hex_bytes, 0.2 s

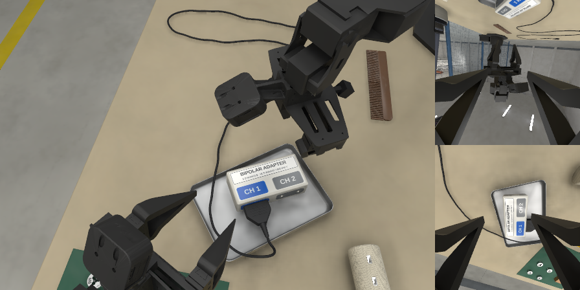R 103 478 301, -1 100 3, 30 3 -95, 66. L -16 418 159, 62 18 76, -78 5 62, 56. Camera 611, -1 86 51, 100 2 0

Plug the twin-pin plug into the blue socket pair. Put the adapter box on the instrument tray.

done
